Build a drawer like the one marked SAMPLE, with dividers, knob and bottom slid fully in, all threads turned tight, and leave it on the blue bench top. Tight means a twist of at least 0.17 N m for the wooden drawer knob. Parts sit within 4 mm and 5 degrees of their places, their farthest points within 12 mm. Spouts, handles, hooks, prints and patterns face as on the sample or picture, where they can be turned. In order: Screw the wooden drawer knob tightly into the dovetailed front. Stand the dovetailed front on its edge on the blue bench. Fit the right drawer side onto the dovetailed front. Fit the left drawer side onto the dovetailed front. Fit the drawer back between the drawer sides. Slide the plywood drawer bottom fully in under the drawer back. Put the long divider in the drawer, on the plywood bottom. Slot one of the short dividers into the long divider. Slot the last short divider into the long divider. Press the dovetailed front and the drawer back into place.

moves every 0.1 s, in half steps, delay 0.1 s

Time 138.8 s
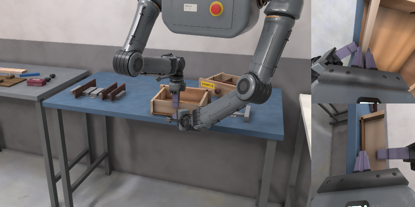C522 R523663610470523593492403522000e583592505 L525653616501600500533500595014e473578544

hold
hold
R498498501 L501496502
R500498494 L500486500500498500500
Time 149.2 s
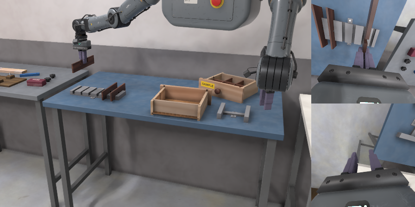C522 R612626551500600500492500600036e583565466 L395617707500600500406500534007e457545644

R500464500e502462499 L500464500e500462500
R500464500e503462501 L500464500e500462500
R500460500e501462502 L500460500e500460500
R500460500e500460500 L500460500e500460500
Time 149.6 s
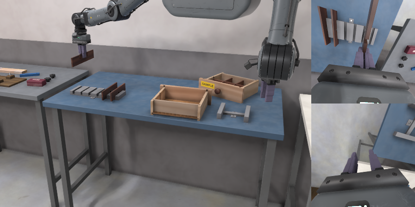C522 R612617551500600500492500600036e584556466 L395609707500600500406500534007e457536644

R500464500e502460499 L500464500e500458500
R500470500e506462500 L500470500e498456501
R500478500e508470499 L500478500e496462501
R500488500e504484499 L500488500e498480501
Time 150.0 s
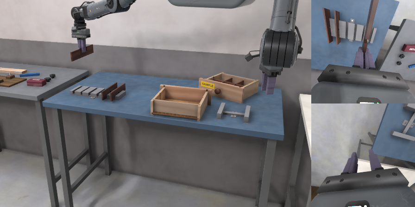C522 R612611551500600500492500600036e585548466 L395602707500600500406500534007e456527644

R500496500e500496500
Re498502501
hold
hold
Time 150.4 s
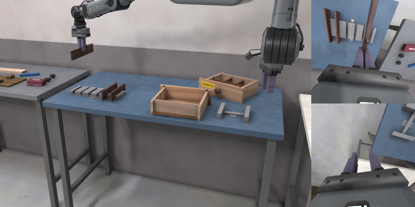C522 R612610551500600500492500600036e585548466 L395602707500600500406500534007e456527644

hold
L510500497501502502500
L522504489499506504500
L543512478498510507500
L562512471499514509500
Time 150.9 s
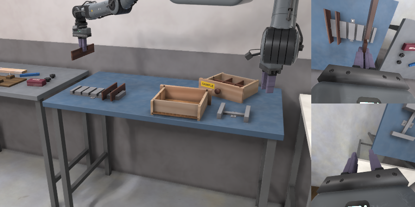C522 R612610551500600500492500600036e585548466 L398602705497600500407497537007e462538639

L579516464497518511500
L587520457497522511500
L593520455497522511500
L593520455497522511500
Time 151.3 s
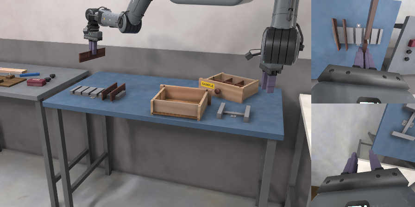C522 R612610551500600500492500600036e585548466 L416606696488599500414490550007e473557621

L593520457497524509500
L591520456495524510500
L591520456497524509500
L591520456496524508500
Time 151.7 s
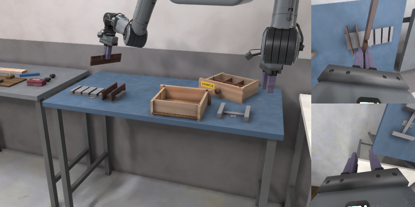C522 R612610551500600500492500600036e585548466 L436610686480598501425484565007e478565601

L593520457496526506500
L591520458497526505500e496502436
L591522456497526503500
L593522455497528503500
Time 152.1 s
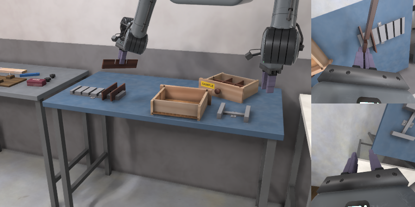C522 R612610551500600500492500600036e585547466 L457614676475597503440482578007e477566586

L593522455499528503500
L591522456498528501500
L591524456497530499500
L591524456499532496500
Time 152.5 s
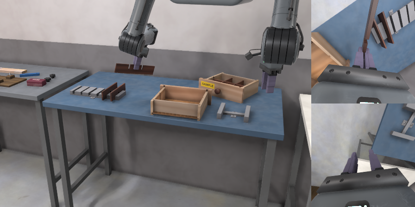C522 R612610551500600500492500600036e585548466 L478620666475596507459483590007e474564575

L592524453503532495500
L593524455504532492500
L589524457504534492500
L587524457505534490500
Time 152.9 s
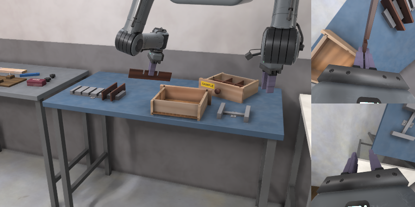C522 R612610551500600500492500600036e585548466 L498625656481597514483482597007e473562566

L581522459507534489500
L579522460509532489500e527492447
L574520463512532486500e539490437
L571520465514530485500e538484435
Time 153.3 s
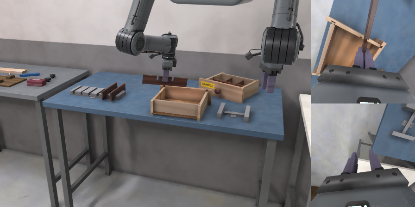C522 R612610551500600500492500600036e585548466 L517630647494597523506477597007e479560555

L559520468515528487500
L552520473515526487500
L541520478511522488500
L528520483510518491500
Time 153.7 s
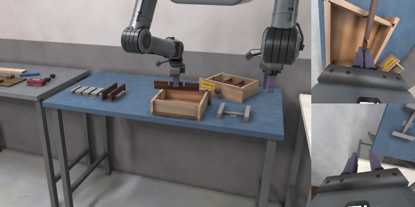C522 R612610551500600500492500600036e585547466 L530635640510594533523465591007e482556546

L514516491507510496500
L505512496502504499500
L501504502500502500500
hold
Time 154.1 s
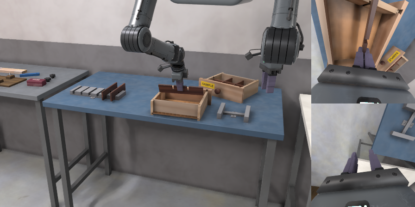C522 R612610551500600500492500600036e585547466 L533638638515592536528461588007e481556545

hold
L500500500
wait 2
L501502497
L503504497
